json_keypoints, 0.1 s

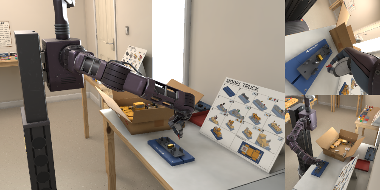R 412 -430 92, 34 3 -94, -8 100 1, 0, tips 13 33 104, 13 53 104, 6 38 52, -9 36 47, -18 35 42. Base. Camera -168 -1348 575, 40 87 -28, 91 -42 -1
{"arm": {"points": [370.2, -433.3, 204.8, 412.4, -439.6, 92.2, 410.8, -419.4, 92.3], "thumb": [13.2, 32.6, 103.8], "index": [13.5, 52.7, 104.4], "middle": [5.8, 38.1, 52.2], "ring": [-8.9, 35.9, 47.1], "little": [-18.5, 35.3, 42.5]}, "base": [0.0, 0.0, 0.000]}

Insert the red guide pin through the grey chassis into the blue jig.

{"arm": {"points": [350.5, -473.4, 183.4, 392.6, -473.7, 70.6, 388.0, -454.2, 70.6], "thumb": [13.7, 38.6, 101.8], "index": [14.0, 47.4, 103.3], "middle": [5.8, 38.1, 52.1], "ring": [-9.1, 36.2, 47.1], "little": [-18.1, 35.4, 42.4]}}
